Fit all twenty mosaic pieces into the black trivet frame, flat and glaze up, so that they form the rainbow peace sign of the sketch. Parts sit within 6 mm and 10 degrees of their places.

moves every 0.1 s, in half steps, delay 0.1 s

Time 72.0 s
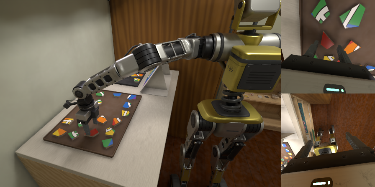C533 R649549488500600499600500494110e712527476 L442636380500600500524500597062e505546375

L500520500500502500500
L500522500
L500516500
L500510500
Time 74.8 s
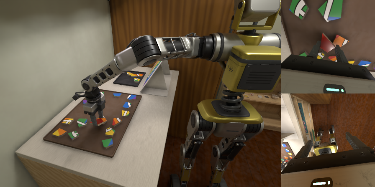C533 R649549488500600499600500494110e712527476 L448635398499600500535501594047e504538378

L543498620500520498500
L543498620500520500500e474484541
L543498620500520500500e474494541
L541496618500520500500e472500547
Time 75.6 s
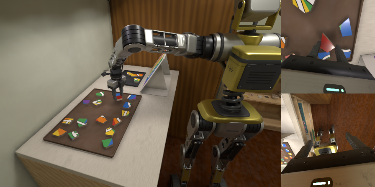C533 R649549488500600499600500494110e712527476 L468634451500600500561500579047e491536401

L541500620500520502500e473534573
L541498620500520500500e477540579
L542500618500520500500
L543500620502520500500
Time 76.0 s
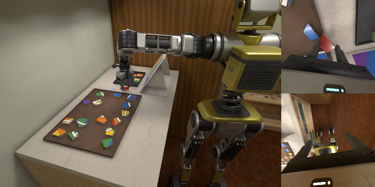C533 R649548488500600499600500494110e712526476 L478633478500600499573500568047e486545418

L543500620502520500500
L541500620502520500500
L541500620500520500500
L543500620500518500500
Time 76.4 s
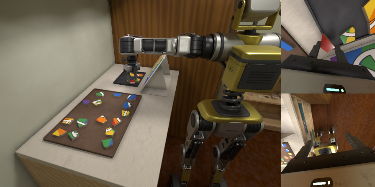C533 R649549488500600499600500494110e712526476 L487634505500600500583500556047e488555440

L543500620502518502500
L541500618502520502500
L538498610502518500500e554522604
L534500597500516500500e560512594
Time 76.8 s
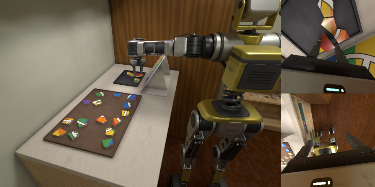C533 R649548488500600499600500494110e712526476 L497634531500600500590500544047e498563463

L527506575502512502500
L518512553502508502500
L507512528502506500500
L504510512
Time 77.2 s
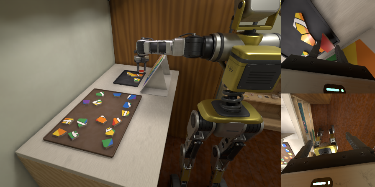C533 R649549488500600499600500494110e712527476 L503635546500600500593500536047e508565476

L502506504
hold
hold
hold
hold
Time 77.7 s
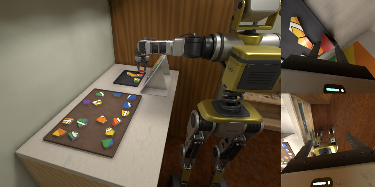C533 R649549488500600499600500494110e712527476 L503636547500600501594500535047e508565476

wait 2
L498502502498500500500
L496504504
L498506504
L500510502
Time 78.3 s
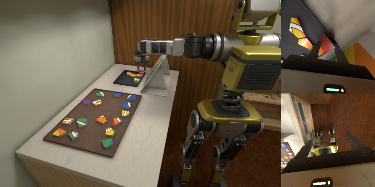C533 R649549488500600499600500494110e712527476 L503637547500600500594500535047e510566478

L500516500
L500516500
L502512500
L502506500
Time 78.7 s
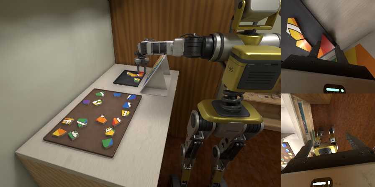C533 R649549488500600499600500494110e712527476 L503640547500600500594500535047e511567478

hold
L500502500
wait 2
L500502500500502500514
L500502500500502500506
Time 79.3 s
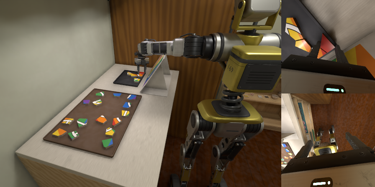C533 R649549488500600499600500494110e712527476 L503641547500600500594500535049e511567478

L500502500500500500500
hold
hold
hold
